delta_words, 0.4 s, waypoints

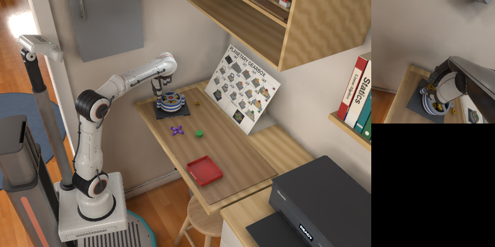R -130 1124 1489, 1 100 0, -23 1 97, 16, tips 21 46 177, 34 84 178, 9 85 178, -14 61 79, -31 60 72. Base. Camera 1245, 1 67 75, 100 -1 0

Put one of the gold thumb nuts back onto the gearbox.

R left 1 down 5 tipaway 1 ccw 1 close 15t501513496i499495498m500492497r500500500l501500500 B500500500
